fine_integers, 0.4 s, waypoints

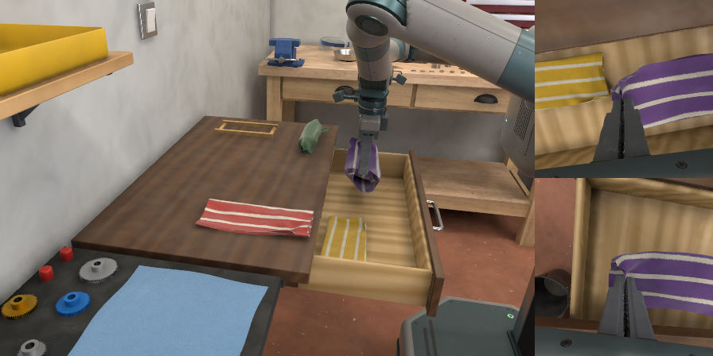R 462 -239 833, 1 7 -100, 0 100 7, 3. L 462 -33 832, 1 -6 -100, -1 -100 6, 3. Base. Camera 492 1058 1333, 19 -88 -45, -98 -21 1
46197,-23884,83324,19,31294,1174,281,46221,-3264,83244,30812,-80,213,259,0,0,0

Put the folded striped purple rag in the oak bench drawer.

46245,-23883,76371,22,30906,790,125,46406,-3324,76332,30907,-91,754,182,23,-18,0
